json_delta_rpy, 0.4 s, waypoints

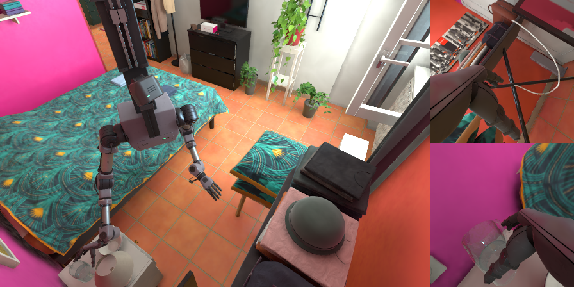R 364 -612 110, 65 -56 -52, -62 -78 7, 96, tips 15 -12 123, 26 105 124, 5 106 125, -16 106 122, -40 102 103. L 332 254 233, 58 39 -71, -78 5 -62, 96, tips 15 12 123, 26 -105 124, 5 -106 125, -16 -106 122, -40 -102 103. Base. Camera 1028 -32 1531, -63 27 -73, 41 91 -1

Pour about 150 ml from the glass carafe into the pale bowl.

{"right": {"position": {"x": 25.9, "y": -20.2, "z": -19.1}, "rotation": {"roll": 0.1, "pitch": 0.3, "yaw": -0.1}, "thumb": {"thumb_x": 0.0, "thumb_y": 0.1, "thumb_z": 0.0}, "index": {"index_x": 0.0, "index_y": -0.1, "index_z": 0.0}, "ring": {"ring_x": 0.0, "ring_y": -0.1, "ring_z": 0.0}}, "left": {"position": {"x": -0.2, "y": 0.2, "z": -0.2}}, "base": {"forward": 0.0, "left": 0.1, "turn_left": 0.0}}
